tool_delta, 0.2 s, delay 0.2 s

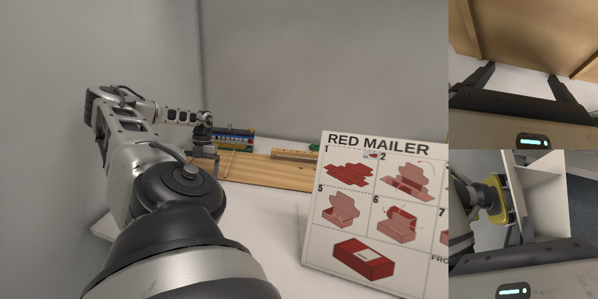R 225 232 -140, -54 81 20, 83 49 25, 3. L -93 388 507, -8 95 -30, 97 1 -22, 110. Base. Head 74 29. Camera 405, 0 48 88, 100 0 0

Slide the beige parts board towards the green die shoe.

R502500499501500500497 L551506485502503511500 B500500500
